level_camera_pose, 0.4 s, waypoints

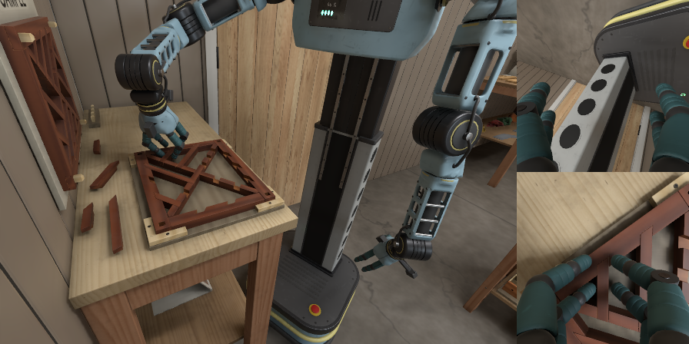R -215 312 603, 4 93 36, 99 0 -11, 20, tips 19 -20 131, 19 17 131, -19 17 131, -19 -16 131. L 440 658 587, 5 80 60, -80 39 -45, 112, tips 19 66 131, 19 -66 131, -19 -66 131, -19 66 131. Base. Camera 1220, 3 52 85, 100 -6 0
R446578401504593536599500489020t500500500i500500500m500500500r500500500 L610664397505580560420539455112t500500500i500500500m500500500r500500500 B500500500

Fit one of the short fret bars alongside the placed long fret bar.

R441571411504594533600498495020t500502500i500501500r500498501
